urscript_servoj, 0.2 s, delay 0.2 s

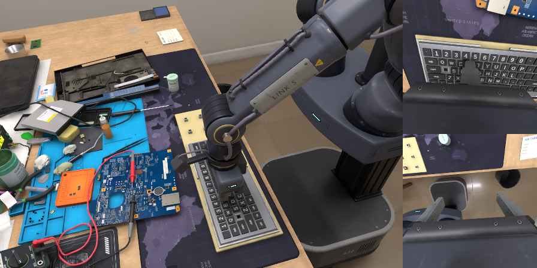R joints -5 3 -6 88 -20 88 0, 391 -318 305, 0 0 -100, 0 -100 0, 110. L joints -2 42 -8 90 -20 49 8, 518 248 33, 0 0 -100, 0 -100 0, 0. Torso joints 421. Base. Camera 634 619 596, -15 -71 -69, -97 26 -6
servoj([-0.0834, 0.0562, -0.0994, 1.5444, -0.3438, 1.5379, -0.0052]) # right
rq_move(0) # right
servoj([-0.0267, 0.7268, -0.1426, 1.5674, -0.3411, 0.8493, 0.1461]) # left
rq_move(255) # left
set_torso([0.421])
set_base([0.000, 0.000, 0.0000])

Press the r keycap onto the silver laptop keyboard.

servoj([-0.0840, 0.0596, -0.0988, 1.5386, -0.3436, 1.5418, -0.0046]) # right
servoj([-0.0181, 0.7478, -0.1439, 1.5671, -0.3412, 0.8315, 0.1444]) # left
rq_move(254) # left
set_torso([0.420])
